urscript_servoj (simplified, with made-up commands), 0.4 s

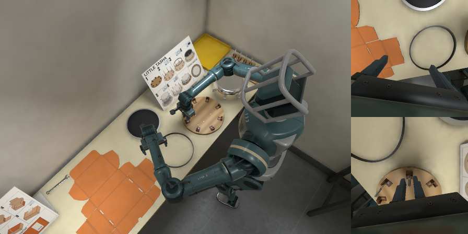R joints 76 9 -92 79 77 -83 -1, 461 22 84, 0 1 -100, 96 -29 -1, 20. L joints 89 57 -95 95 89 -85 3, 481 308 165, -1 1 -100, -58 -82 0, 110. Torso joints 474. Base. Camera 68 611 1381, 30 -38 -88, -84 -53 -6
right: servoj([1.3203, 0.1524, -1.6059, 1.3861, 1.3462, -1.4493, -0.0220])
right: rq_move(209)
left: servoj([1.5498, 0.9887, -1.6543, 1.6608, 1.5496, -1.4825, 0.0574])
left: rq_move(0)
set_torso([0.474])
set_base([0.000, 0.000, 0.0000])

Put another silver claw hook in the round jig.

right: servoj([1.3714, 0.2775, -1.5416, 1.5381, 1.3854, -1.5311, 0.1500])
left: servoj([1.5500, 0.9879, -1.6545, 1.6609, 1.5493, -1.4828, 0.0585])
set_base([0.000, 0.000, -0.0001])
